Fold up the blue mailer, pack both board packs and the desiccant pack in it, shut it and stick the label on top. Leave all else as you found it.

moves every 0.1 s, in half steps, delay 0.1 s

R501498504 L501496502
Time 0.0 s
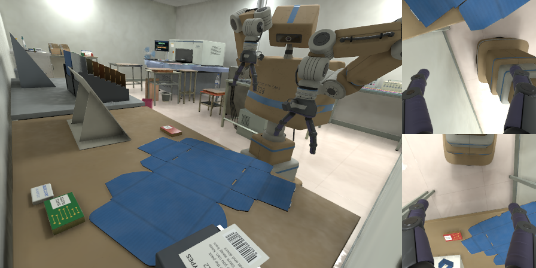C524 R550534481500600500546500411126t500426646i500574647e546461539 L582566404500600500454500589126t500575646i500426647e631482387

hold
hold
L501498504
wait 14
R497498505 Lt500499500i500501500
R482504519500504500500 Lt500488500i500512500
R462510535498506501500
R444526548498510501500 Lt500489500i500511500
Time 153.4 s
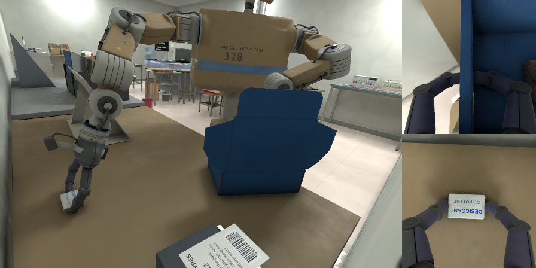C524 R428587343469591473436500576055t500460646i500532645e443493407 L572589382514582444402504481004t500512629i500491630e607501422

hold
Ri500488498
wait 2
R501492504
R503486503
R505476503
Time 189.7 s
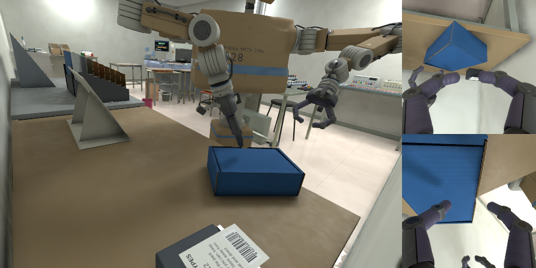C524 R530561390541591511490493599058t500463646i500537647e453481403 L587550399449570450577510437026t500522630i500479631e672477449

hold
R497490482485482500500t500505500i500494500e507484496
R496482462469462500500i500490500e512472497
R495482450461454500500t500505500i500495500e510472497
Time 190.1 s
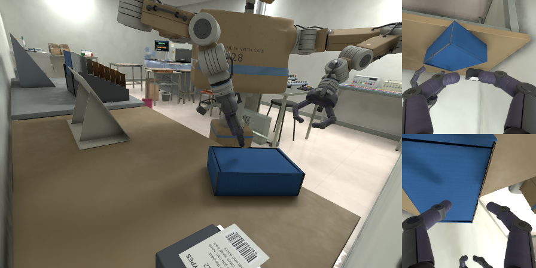C524 R530560387541591508481500598053t500465646i500535647e453480402 L587550399449570450577510437026t500522630i500479631e672477449

R495488450457456503500t500505500i500495500
R495492448454456506500t500502500i500499500
R493498450455458510500t500506499i500490498
R493500450455458512500t500503500i500497500
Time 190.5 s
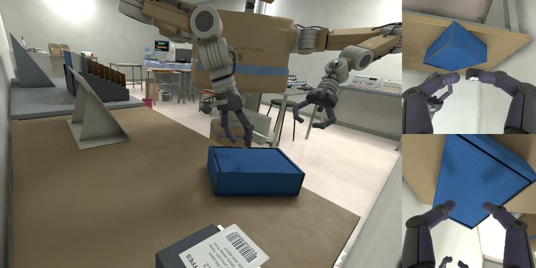C524 R530558375538592492450528582043t500470646i500530647e455475402 L587550399449570450577510437026t500522630i500479631e672477449

R494500452456460514500t500507499i500490498
R494500452455460516500t500500501i500502501
R496502453454462520500t500499500
R496502453454464522500
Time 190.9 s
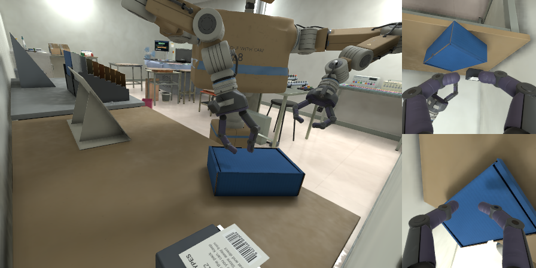C524 R529559365535591476428542555031t500475646i500522646e458473402 L587550399449570450577510437026t500522630i500479631e672477449

R494500454455464524500
R494500454456466528500
R494502452456466530500
R496502453457468532500e538498494
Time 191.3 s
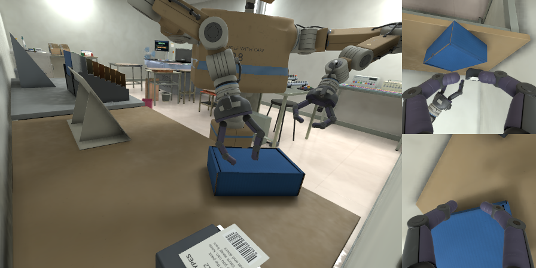C524 R528559353528584453409539515037t500473646i500527647e462472401 L587550399449570450577510437026t500522630i500479631e672477449

R494502454459470533500e533510493
R494500454460470537500e527524493
R494500452461470539500e521534493
R494500452461472541500e520536497
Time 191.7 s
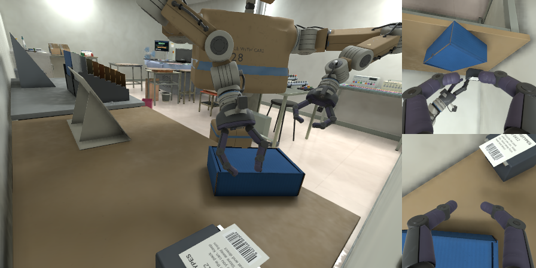C524 R527560342521573435402514485037t500473646i500527647e468474400 L587550399449570450577510437026t500522630i500479631e672477449

R494502452464474543500e524536496
R494502452465476546500e528538497
R493504450467478548500e541532500
R495506450469478549500
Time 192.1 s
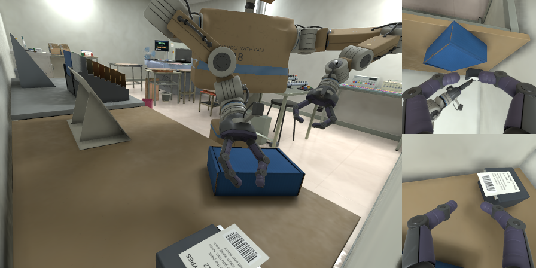C524 R526561330513559420408476468037t500473646i500527647e473481399 L587551399449570450577510437026t500522630i500479631e672477449

R497504449472478551500
R495508450475480554500
R495510450477482556500
R498512451479482553500
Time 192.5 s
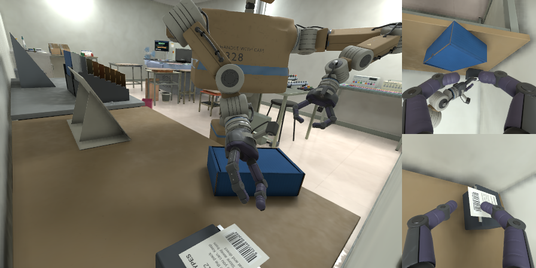C524 R525562319506545411431438464037t500473646i500527647e485486400 L587550399449570450577510437026t500522630i500479631e672477449

R499512457483484548500
R497506474492490531500
R497500495
hold
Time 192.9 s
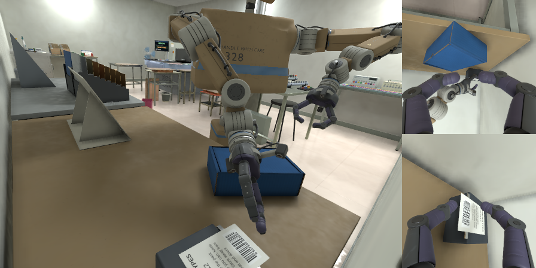C524 R526564311503537407454418466037t500473646i500527647e495495403 L587550399449570450577510437026t500522630i500479631e672477449

hold
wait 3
R496496501
hold
hold
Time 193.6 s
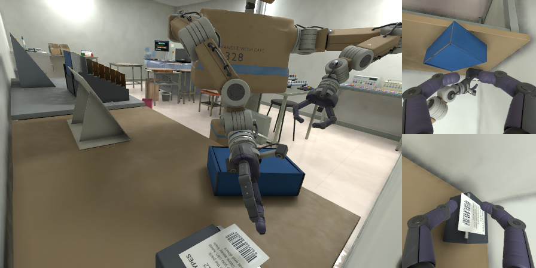C524 R526564311503538407454418465037t500473646i500527647e495495403 L587550399449570450577510437026t500522630i500479631e672477449

hold
R491510496498502501500t500504500i500495500
R485524489498504501500
R482530488498504501500t500504500i500495500
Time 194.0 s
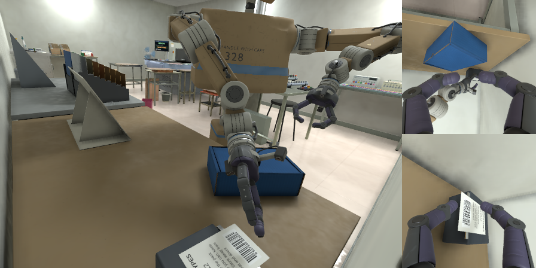C524 R525566309502537407454418466034t500475646i500525647e495496403 L587550399449570450577510437026t500522630i500479631e672477449

R479524491t500504500i500495500
R478516493t500504500i500495500
R478506495499500498500t500504500i500495500
R485498498t500504500i500495500
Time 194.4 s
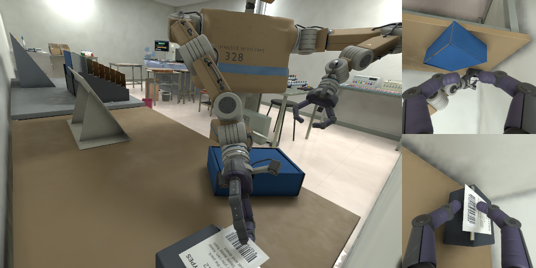C524 R521572307501537407453418467023t500480646i500519647e495505406 L587550399449570450577510437026t500522630i500479631e672477449

R492494500t500504500i500495500
R496492501t500504500i500495500
R497492503t500504500i500494500
R497492505t500504500i500494500
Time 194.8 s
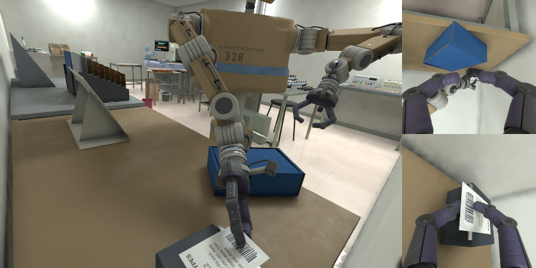C524 R520571306501536407453418467013t500484646i500513647e494506406 L587550399449570450577510437026t500522630i500479631e672477449

R497492505t500504500i500494500
R499492502t500504500i500494499
Rt500504500i500495499
R499494504t500504500
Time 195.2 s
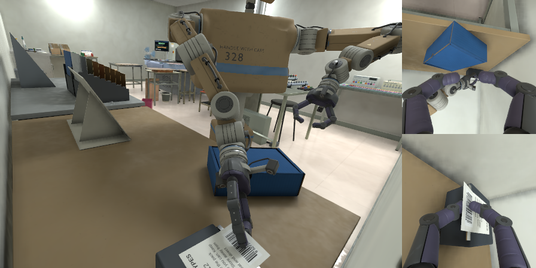C524 R520570306501536407453418467001t500489646i500507647e494505405 L587550399449570450577510437026t500522630i500479631e672477449

R499492504t500505500i500499500
Rt500505500
Rt500502499i500494498
Rt500504497i500488495
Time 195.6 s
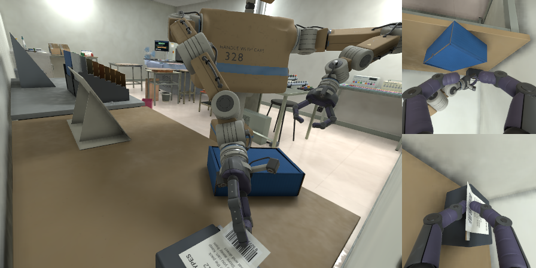C524 R520570306501537407453418467000t500493647i500508648e494504405 L587550399449570450577510437026t500522630i500479631e672477449

Rt500507496i500484493
Rt500508496i500486493
Rt500509496
hold
hold
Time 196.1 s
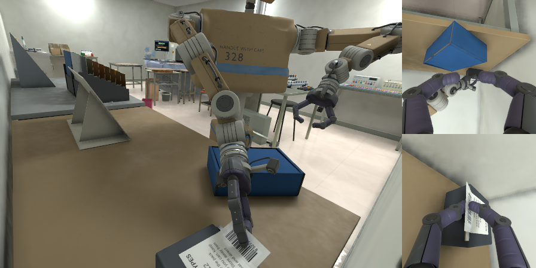C524 R520570306501536407453418468000t500492646i500506647e494504405 L587550399449570450577510437026t500522630i500479631e672477449

hold
hold
hold
hold
R494474502 L489496480499512490500t500493500i500505500
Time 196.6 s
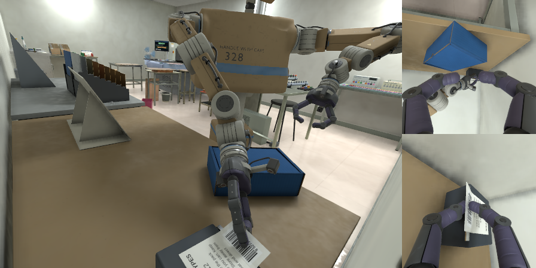C524 R520570306501536407453418467000t500493646i500506647e494504405 L587550399449570450577510437026t500522630i500479631e672477449

R490450501 L481496458503526479500
R485442498500500500500 L474502447507534471500i500505500
R482442494t500504498i500491496 L473508443511538470500t500497500i500505500
R481438492t500503499i500492497 L473516445515538469500i500505500e402464434
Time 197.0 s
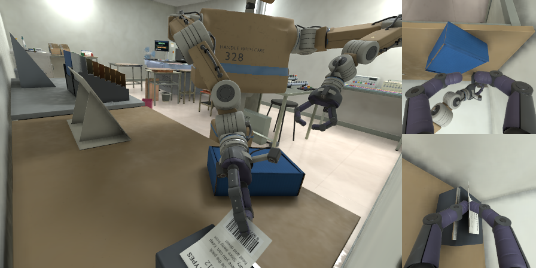C524 R519563305501536407453418467000t500493645i500506646e491496402 L585551392451577459567503426015t500515630i500483631e664471441

R483430492t500502499i500494497 L476522448514538467500t500498500i500505500
R486426495i500494498 L477528452514540467500t500497500i500505500
R492430500 L478532456513540470500t500496500i500505500
R497452503 L479530460508536475500t500496500i500505500
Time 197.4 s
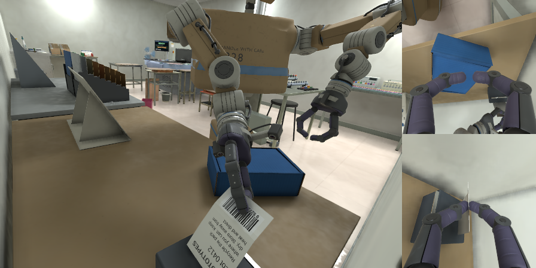C524 R516551303501536407453418467000t500493646i500506647e487484400 L581556382460589479546500411009t500513630i500488631e643466428

L485522467504528483500t500496500i500505500
R499494502 L491512482500516492500t500496500i500504500
Lt500496500
R501496504 Lt500500499i500502498
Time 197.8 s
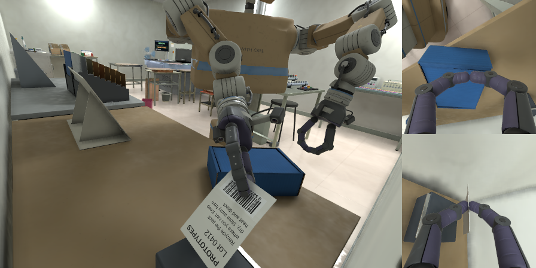C524 R516544303501537407453418467000t500492646i500506647e485479400 L577562374471596494523500403000t500508630i500494631e625468422

Lt500499498i500505497
Lt500498498
L501498502500500500500t500498499
B500500495
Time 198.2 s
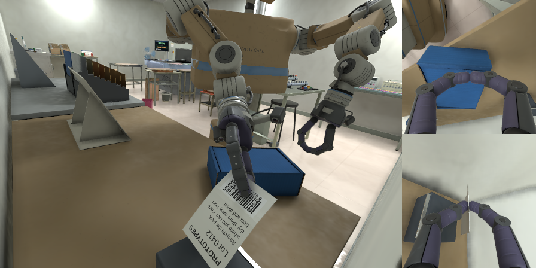C524 R516544303501536407453418467000t500492646i500506647e486479400 L577562374471595493523500403000t500508630i500495630e626468422

B501499481
B501498464
B501498456
B501498461
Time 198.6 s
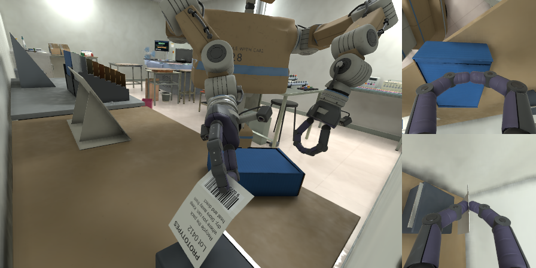C524 R506544304496536407452418470000t500492646i500506647e481479403 L571562372470595495517500401000t500508630i500495630e621468417

Li500503498 B501499475
L503496503t500499499
hold
hold
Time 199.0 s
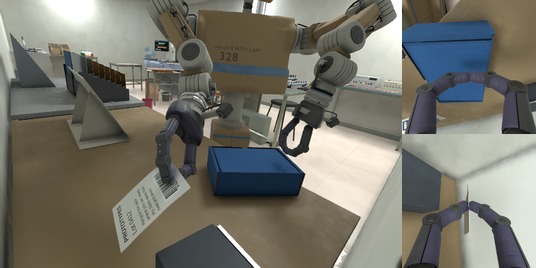C524 R490544307489537408449418474000t500492646i500506647e474479408 L561562370471596497509500400000t500508630i500495630e615468411

hold
hold
R505492513498508476500 Li500502499
R512486524495514450500
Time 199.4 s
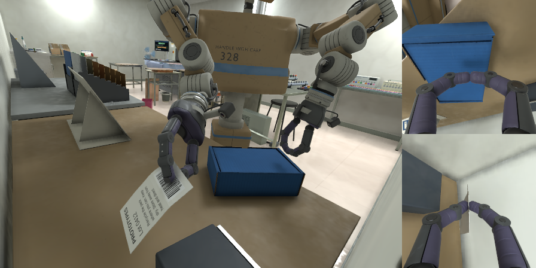C524 R491544307489536408449418474000t500492646i500506647e474479408 L561562370470595497509500400000t500508630i500495630e615468411

R516484529494516437500
R516486529494516437500
R518488528496518437500 Lt500499499
R518490528496518437500
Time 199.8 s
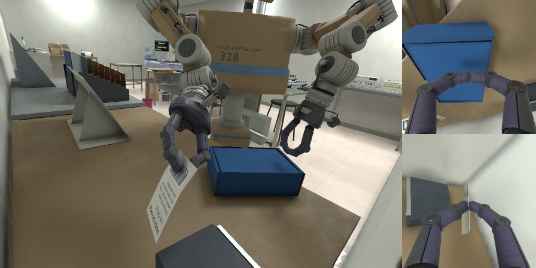C524 R494542312494538408419444483000t500492646i500506647e465477408 L561562370470595497509500400000t500508630i500495630e615468411

R518492528498516438500t500504498i500493496
R516492529498514438500t500505498i500491496
R516494529500514438500t500503499i500494497
R516496529503514439500
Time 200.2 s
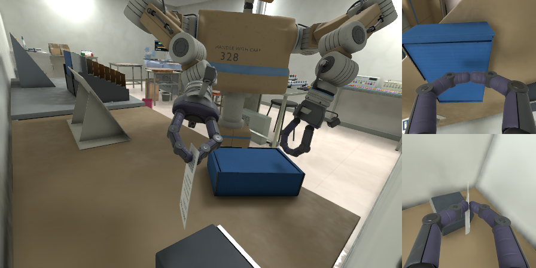C524 R497540317499539408402481493000t500492645i500505647e456479410 L561562370470595497509500400000t500509629i500495630e615468411

R518494528503514439500
R518496528505514439500
R518496528507516438500
R516498529507516440500
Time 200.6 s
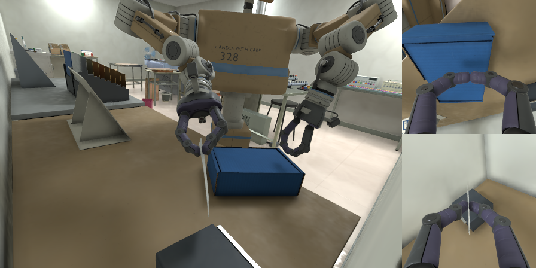C524 R501540324508541409405532506000t500492646i500505647e448484412 L561562370470595497509500400000t500509629i500495630e615468411

R518498528509514438500
R518498528509514440500t500504498i500493497
R518498528511514439500t500503499i500494498
R518496528511514439500t500504498i500493497
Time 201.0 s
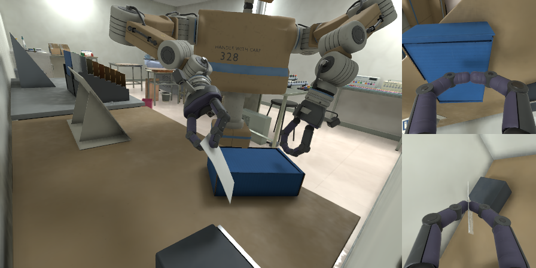C524 R505540330516542411430569520000t500492646i500505647e442490415 L561562370470595497509500400000t500509629i500495630e615468411

R516496529513514441500t500503499i500494497
R515498527515512440500
R517498527518512442500
R518498528520514441500
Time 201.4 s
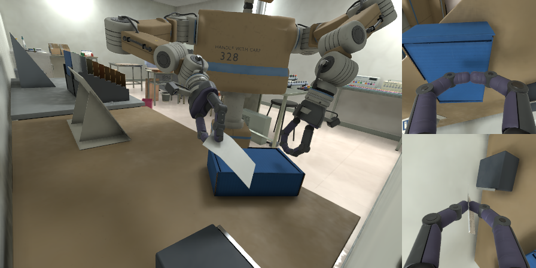C524 R508540335526543413469589534000t500492646i500505647e436496418 L561562370470595497509500400000t500509629i500495630e615468411

R518496530522514441500
R516496529522514443500t500504498i500493497
R518496528522512443500t500503499i500494498
R515496527524514442500i500494497
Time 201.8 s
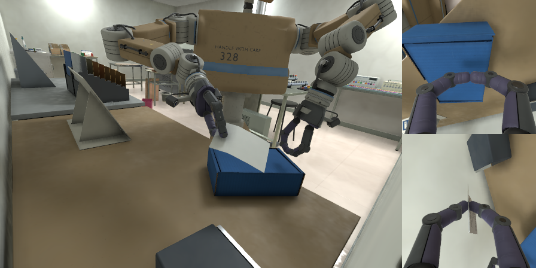C524 R512540341536544417511586550000t500492646i500505647e433502422 L561562370470595497509500400000t500509629i500495630e615468411

R516496529527514443500t500504498i500492496
R518498528529512445500t500503499i500494498
R518498528529512445500t500504498i500494497e494510510
R518496528531514446500t500503499e494510510
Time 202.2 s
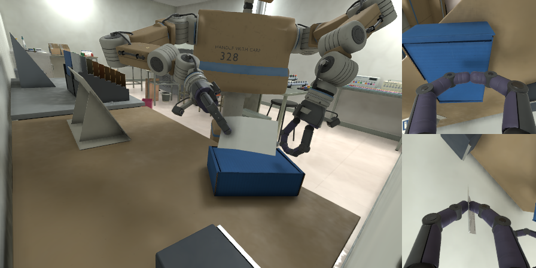C524 R515540347546543422548562562000t500492646i500505647e430507426 L561562370470595497509500400000t500509629i500495630e615468411

R518496528534514448500t500504499
R516498529534512448500t500505498i500492496
R516498529534512450500t500504498i500494497
R518496528536512449500i500493497
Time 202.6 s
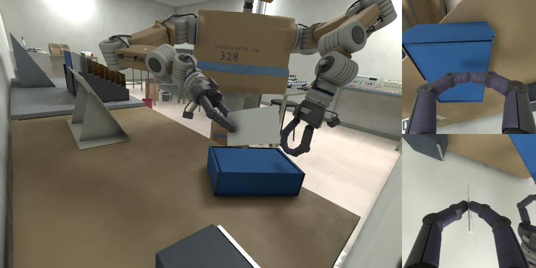C524 R518540353555542428571522567000t500493646i500506647e428510429 L561562370470595497509500400000t500509629i500495630e615468411

R519496526539512451500t500503499i500494498
R518500528541514452500i500493497
R518500528542514454500t500505498i500491496
R520500528542512454500i500490495
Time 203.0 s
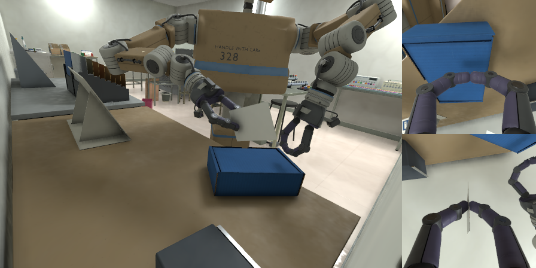C524 R522540358563542434577476559000t500492646i500506647e428513431 L561562370470595497509500400000t500509629i500495630e615468411

R519500526544512453500t500507497i500489495
R517500527544514455500i500488494
R518500528545514459500t500508497i500487494e501508504
R520500528545514459500e503508503
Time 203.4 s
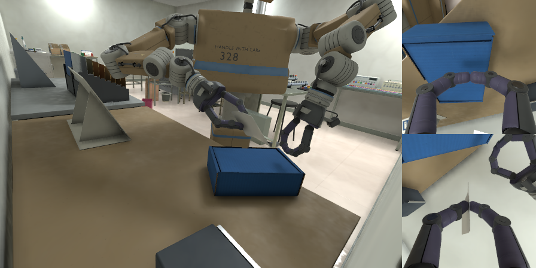C524 R526541364570540441567436537000t500493646i500505647e427516434 L561562370470595497509500400000t500509629i500495630e615468411

R520502528548514461500
R520504528548514461500
R517504527548514463500
R518504528550516462500
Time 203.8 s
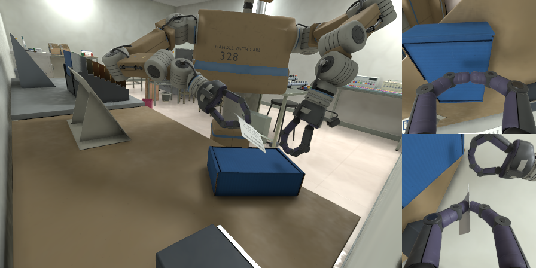C524 R529542370576539447547412503000t500493646i500505647e428519435 L561562370470595497509500400000t500509629i500495630e615468411

R518504528553516464500t500506497i500488495
R517506527551516466500t500507497i500487494
R519506526551516466500t500507496
R517506527548516469500
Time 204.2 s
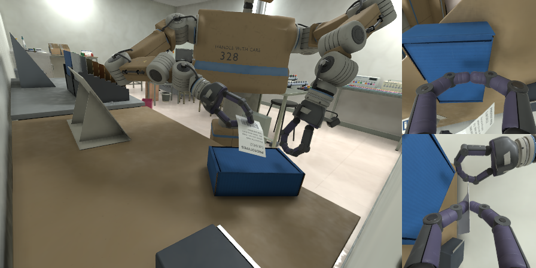C524 R533543375580538453522409464000t500493646i500505647e429522437 L561562370470595497509500400000t500509629i500495630e615468411

R511502518528510480500
R504498507511504493500t500506497i500489495
Rt500504499i500494497
Rt500503499i500495498
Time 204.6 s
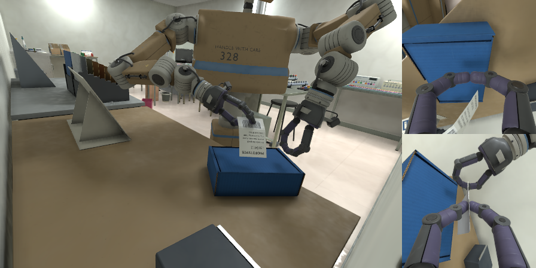C524 R535544379582537455505418443000t500493645i500505647e430525439 L561562370470595497509500400000t500509629i500495630e615468411

hold
hold
R503498503
R505498503 L503496503
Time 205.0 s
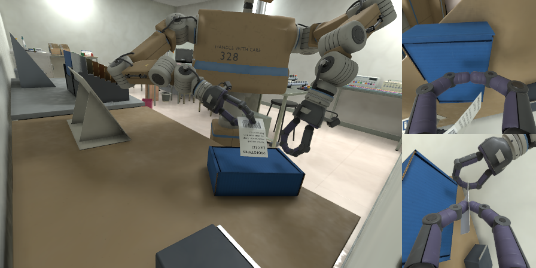C524 R535544379582537455506418443000t500492646i500505647e430525439 L561562370470595497509500400000t500509629i500495630e615468411

hold
hold
hold
R502508499 L501498496
